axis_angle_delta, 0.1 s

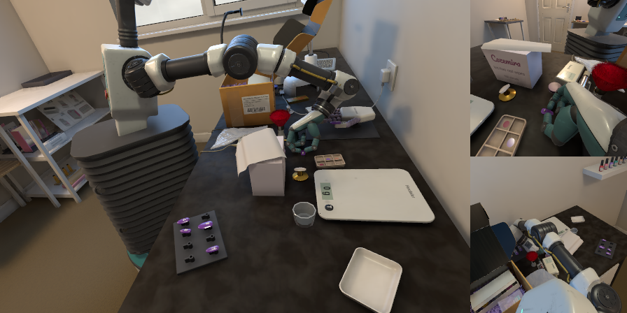R 417 -551 748, -36 -44 -82, -79 61 3, 1, tips 18 34 106, 18 57 108, 6 43 68, -10 41 61, -21 40 55. Base. Camera -5 -1057 1195, 31 78 -55, 87 -46 -16

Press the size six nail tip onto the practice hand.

position: 0.1 0.1 0.1; rotation: 0.85 -0.52 0.00 2.0; gripper: 0.0; thumb: 0.0 0.2 -0.1; index: 0.1 -0.4 -0.2; middle: 0.0 0.0 0.0; ring: 0.0 0.0 0.0; little: 0.0 0.0 0.0
base: 0.0 0.0 0.0
